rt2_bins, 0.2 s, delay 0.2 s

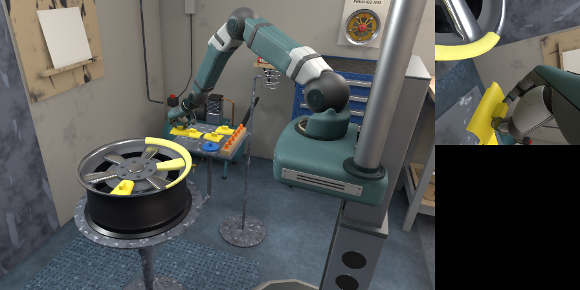R 670 -275 96, 9 -49 -87, 98 18 0, 14, tips 16 26 124, 15 65 125, 7 44 67. Base. Camera 1 873 698, 34 -82 -46, -92 -40 2

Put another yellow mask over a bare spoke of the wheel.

0 139 169 133 129 128 144 255 128 128 128 128 128 128 128 129 127 128 128 128
